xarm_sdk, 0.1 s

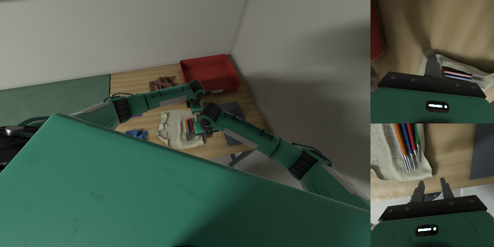R 424 20 93, 0 0 -100, 49 -87 0, 40. L 591 122 14, 0 1 -100, -87 -50 0, 0. Base. Head 18 62. Camera 116 20 779, 44 14 -88, 31 -95 0
right.set_servo_cartesian([423.9, 19.6, 92.7, 179.8, 0.0, 29.6])
right.set_gripper_position(310)
left.set_servo_cartesian([591.5, 121.5, 14.0, -180.0, 0.5, -60.1])
left.set_gripper_position(0)
base.move(0.0, 0.0, 0.0)
head.move(18.0, 62.0)

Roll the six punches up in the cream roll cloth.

right.set_servo_cartesian([423.9, 19.9, 92.6, 179.8, 0.0, 29.5])
left.set_servo_cartesian([592.1, 121.1, 15.4, -179.9, 0.4, -60.1])
left.set_gripper_position(1)
head.move(17.9, 62.0)
